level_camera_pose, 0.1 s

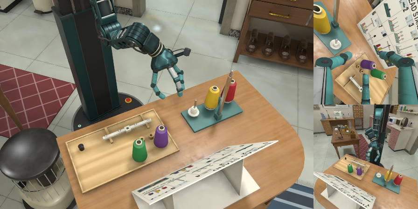R 75 742 669, 36 75 -56, -62 -25 -74, 77, tips 0 -47 153, 41 24 152, -40 23 152. Camera 950, 1 77 63, 100 -1 0
R519685417536575444438475426077t500500500i500500500m500500500

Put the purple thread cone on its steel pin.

R510690408534576444438473426077
